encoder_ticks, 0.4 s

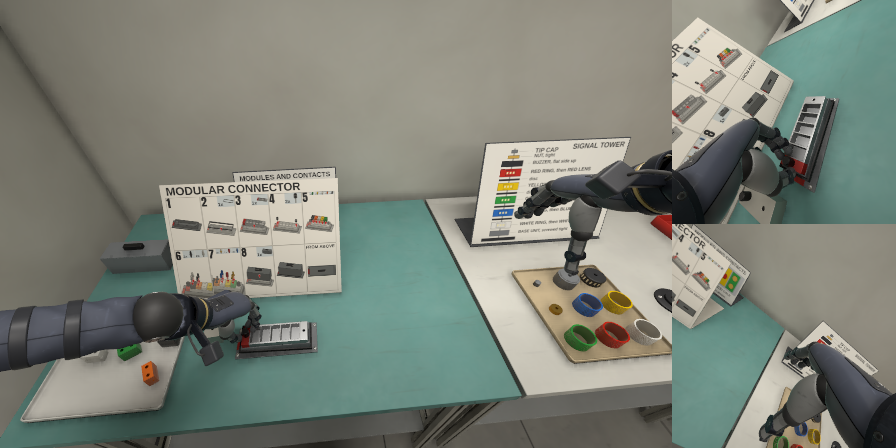R joints 20 123 -16 132 93 -43 41, 408 -364 337, 0 0 -100, 100 0 0, 96, tips 15 -12 123, 21 106 124, 4 106 125, -13 107 122, -28 104 102. L joints 78 57 -113 118 41 -34 43, 448 162 56, -1 0 -100, -74 68 1, 18, tips 15 -31 124, 24 -63 125, 6 -64 125, -10 -41 62, -22 -40 55. Torso joints 735. Base. Head -6 43. Camera 133 -8 652, 73 -7 -68, -10 -99 0
2273,3448,1862,3553,3111,1556,2516,96,15,-12,123,21,106,124,4,106,125,-13,107,122,-28,104,102,2939,2700,766,3395,2516,1660,2534,18,15,-31,124,24,-63,125,6,-64,125,-10,-41,62,-22,-40,55,735,0,0,2048,1981,2536

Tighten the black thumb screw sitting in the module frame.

2270,3447,1859,3553,3107,1559,2518,96,15,-12,123,21,106,124,4,106,125,-13,107,122,-28,104,102,2772,2615,922,3462,2284,1211,3076,19,15,-30,125,24,-63,125,6,-64,125,-10,-41,65,-21,-39,60,737,0,0,2048,1981,2536
